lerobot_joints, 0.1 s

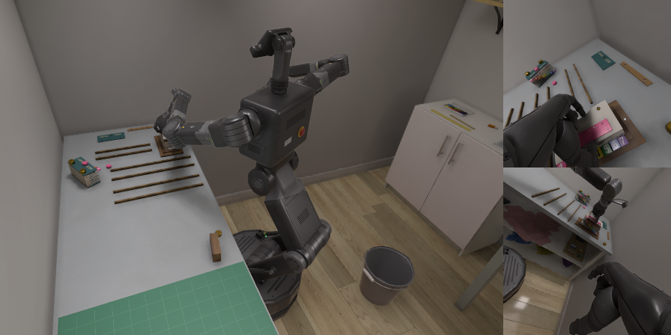R joints 39 102 -56 118 118 -41 -47, 324 -382 966, 0 0 -100, 64 77 0, 59, tips 15 -4 124, 15 97 125, 6 43 74, -10 40 66, -22 39 59. L joints 66 5 -66 63 26 -97 110, 604 59 903, 9 -18 -98, -50 -86 11, 32, tips 15 -14 111, 15 -79 113, 6 -44 65, -10 -42 57, -22 -41 52. Torso joints 336. Base. Camera -594 1000 1811, 45 -66 -61, -80 -60 6
{"right_j1.pos": 38.9, "right_j2.pos": 101.6, "right_j3.pos": -55.9, "right_j4.pos": 118.3, "right_j5.pos": 117.8, "right_j6.pos": -40.9, "right_j7.pos": -46.6, "right_grip.pos": 62, "right_thumb_x.pos": 14.8, "right_thumb_y.pos": -3.9, "right_thumb_z.pos": 124.5, "right_index_x.pos": 15.1, "right_index_y.pos": 97.3, "right_index_z.pos": 125.0, "right_middle_x.pos": 6.3, "right_middle_y.pos": 43.4, "right_middle_z.pos": 74.1, "right_ring_x.pos": -9.8, "right_ring_y.pos": 40.3, "right_ring_z.pos": 65.8, "right_little_x.pos": -21.6, "right_little_y.pos": 39.0, "right_little_z.pos": 59.3, "left_j1.pos": 65.5, "left_j2.pos": 5.3, "left_j3.pos": -66.1, "left_j4.pos": 62.5, "left_j5.pos": 25.9, "left_j6.pos": -97.4, "left_j7.pos": 110.5, "left_grip.pos": 34, "left_thumb_x.pos": 14.9, "left_thumb_y.pos": -14.4, "left_thumb_z.pos": 111.3, "left_index_x.pos": 15.2, "left_index_y.pos": -79.2, "left_index_z.pos": 113.5, "left_middle_x.pos": 6.4, "left_middle_y.pos": -44.4, "left_middle_z.pos": 64.8, "left_ring_x.pos": -10.1, "left_ring_y.pos": -42.1, "left_ring_z.pos": 57.2, "left_little_x.pos": -21.7, "left_little_y.pos": -41.3, "left_little_z.pos": 52.4, "t1.pos": 336.5, "forward.pos": 0.0, "left.pos": 0.0, "turn_left.pos": 0.0}

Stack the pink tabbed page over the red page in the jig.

{"right_j1.pos": 38.9, "right_j2.pos": 101.6, "right_j3.pos": -55.9, "right_j4.pos": 118.3, "right_j5.pos": 117.8, "right_j6.pos": -40.9, "right_j7.pos": -46.6, "right_grip.pos": 62, "right_thumb_x.pos": 14.8, "right_thumb_y.pos": -3.8, "right_thumb_z.pos": 124.5, "right_index_x.pos": 15.1, "right_index_y.pos": 97.5, "right_index_z.pos": 125.0, "right_middle_x.pos": 6.4, "right_middle_y.pos": 43.5, "right_middle_z.pos": 73.8, "right_ring_x.pos": -9.9, "right_ring_y.pos": 40.1, "right_ring_z.pos": 65.3, "right_little_x.pos": -21.4, "right_little_y.pos": 39.0, "right_little_z.pos": 59.5, "left_j1.pos": 65.5, "left_j2.pos": 4.9, "left_j3.pos": -66.1, "left_j4.pos": 62.1, "left_j5.pos": 25.7, "left_j6.pos": -97.2, "left_j7.pos": 110.6, "left_grip.pos": 30, "left_thumb_x.pos": 14.8, "left_thumb_y.pos": -17.1, "left_thumb_z.pos": 110.7, "left_index_x.pos": 15.8, "left_index_y.pos": -77.1, "left_index_z.pos": 113.7, "left_middle_x.pos": 6.4, "left_middle_y.pos": -44.5, "left_middle_z.pos": 64.8, "left_ring_x.pos": -10.6, "left_ring_y.pos": -41.5, "left_ring_z.pos": 57.6, "left_little_x.pos": -21.1, "left_little_y.pos": -40.4, "left_little_z.pos": 53.2, "t1.pos": 336.5, "forward.pos": 0.0, "left.pos": 0.0, "turn_left.pos": 0.0}
